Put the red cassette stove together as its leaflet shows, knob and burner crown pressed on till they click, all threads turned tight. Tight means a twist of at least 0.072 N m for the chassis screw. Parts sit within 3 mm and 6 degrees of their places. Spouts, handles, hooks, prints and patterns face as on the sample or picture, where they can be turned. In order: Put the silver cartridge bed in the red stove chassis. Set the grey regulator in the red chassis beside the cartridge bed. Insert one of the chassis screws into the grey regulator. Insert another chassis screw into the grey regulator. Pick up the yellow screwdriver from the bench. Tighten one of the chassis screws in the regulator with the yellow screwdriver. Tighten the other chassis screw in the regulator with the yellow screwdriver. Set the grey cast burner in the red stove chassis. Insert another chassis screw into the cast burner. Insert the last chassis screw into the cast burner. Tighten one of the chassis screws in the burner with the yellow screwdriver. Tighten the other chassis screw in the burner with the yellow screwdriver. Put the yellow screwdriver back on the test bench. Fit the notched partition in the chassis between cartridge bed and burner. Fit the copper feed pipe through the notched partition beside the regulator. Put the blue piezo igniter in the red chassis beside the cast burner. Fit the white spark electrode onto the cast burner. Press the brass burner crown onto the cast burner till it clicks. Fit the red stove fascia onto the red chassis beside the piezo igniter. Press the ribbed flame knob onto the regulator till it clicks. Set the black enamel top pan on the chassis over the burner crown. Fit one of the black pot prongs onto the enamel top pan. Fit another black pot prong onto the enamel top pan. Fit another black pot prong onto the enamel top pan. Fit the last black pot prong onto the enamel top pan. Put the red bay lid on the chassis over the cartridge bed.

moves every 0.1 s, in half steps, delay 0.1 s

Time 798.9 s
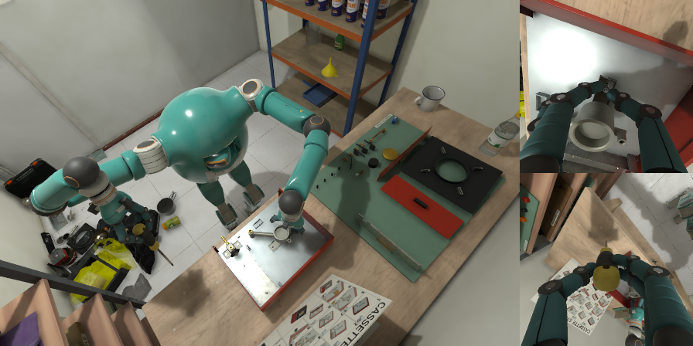C556 R394668318520594472505527596022t500479644i512517646m488520646e322656342 L498731340497600506582506443034t500509646i512489647m488426647e527677406

L500508500
L500506500
hold
hold
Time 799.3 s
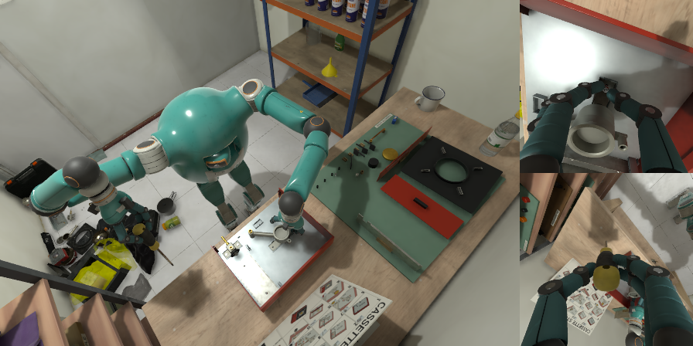C556 R394668318520594472505527596022t500479644i512517646m488520646e322656342 L498732340497600506582506443034t500509646i512489647m488426647e527678406

L500500500
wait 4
L500502500
hold
L500504500
hold
L500502500
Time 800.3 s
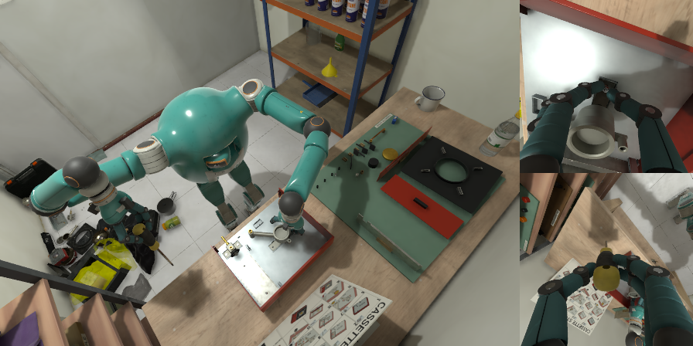C556 R394668318520594472505527596022t500479644i512517646m488520646e322656342 L498732340497600506582506443034t500509646i512489647m488426647e527678406

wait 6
L500502500
hold
Lt500500499i500502499
hold
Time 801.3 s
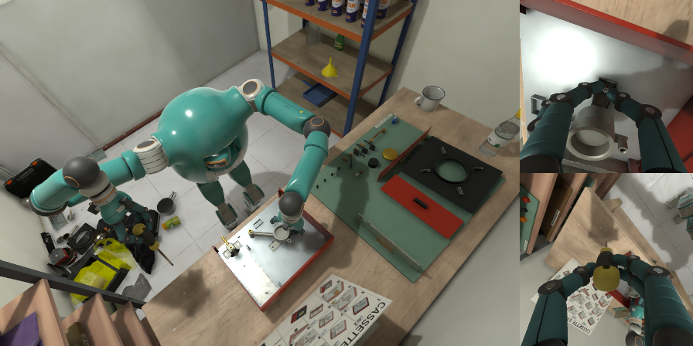C556 R394668318520594472505527596022t500479644i512517646m488520646e322656342 L498733340497600506582506443034t500509646i512489647m488426647e527678406

L500502500i500503499
hold
Lt500499500
Lt500498500
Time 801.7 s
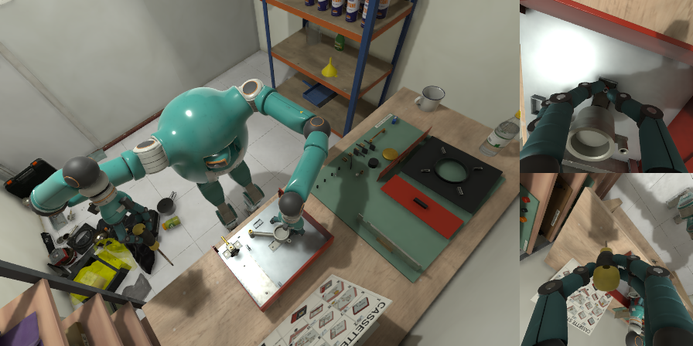C556 R394668318520594472505527596022t500479644i512517646m488520646e322656342 L498733340497600506582506443034t500510645i512490647m488426647e527678406

hold
hold
hold
L500502500503500501500
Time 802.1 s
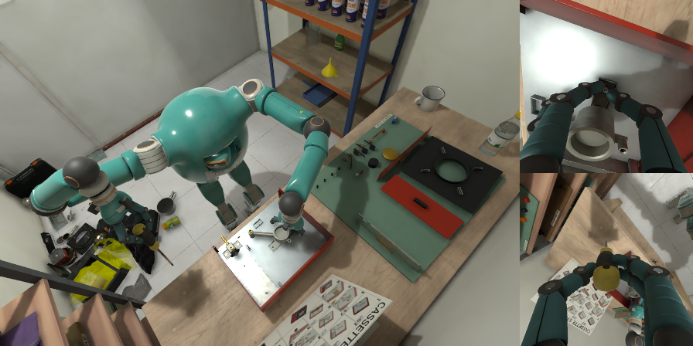C556 R394668318520594472505527596022t500479644i512517646m488520646e322656342 L498733340497600506582506443034t500509645i512490647m488426647e527678406

L499504498
L499504498503500501500
L500504500505500503500
hold
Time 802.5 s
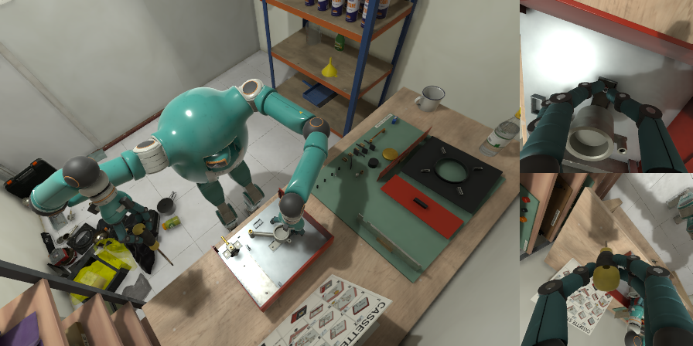C556 R394668318520594472505527596022t500479644i512517646m488520646e322656342 L498733339496600507582507444034t500509645i512489647m488426647e526678406

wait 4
Lt500499500
Lt500499500
Lt500499500
Lt500499500
hold
L500504500500500500500t500499500
